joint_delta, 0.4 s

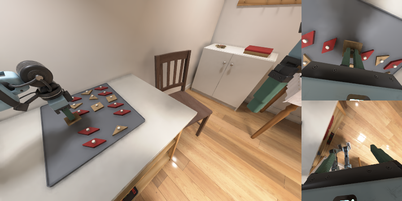R joints 151 58 -77 117 -58 114 -112, 386 -277 275, 0 0 -100, 0 -100 0, 110. L joints 127 62 -88 100 -88 93 -5, 527 368 68, 1 -1 -100, 67 74 0, 11. Torso joints 293. Base. Head 0 41. Camera 233 0 421, 75 1 -66, 1 -100 0

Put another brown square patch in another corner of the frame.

R502499501499501501500500 L542627486508513527376489 T499 B500500500
